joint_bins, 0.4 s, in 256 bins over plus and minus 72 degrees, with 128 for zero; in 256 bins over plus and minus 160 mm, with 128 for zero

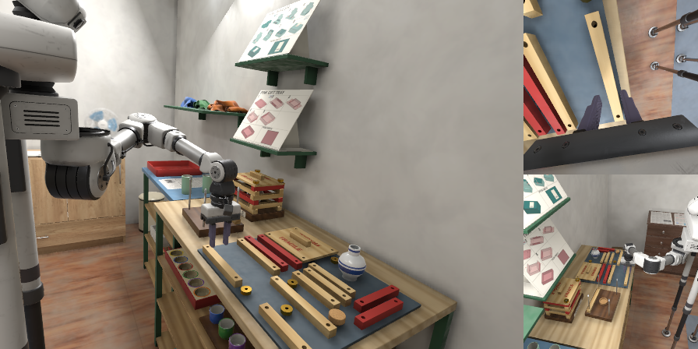R joints -61 105 96 132 83 75 22, 597 -24 84, 0 0 -100, -100 1 0, 34. Torso joints 644. Base. Camera 216 -773 490, 56 80 -21, 83 -55 9

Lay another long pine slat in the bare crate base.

130 125 134 128 134 125 127 79 128 128 128 128
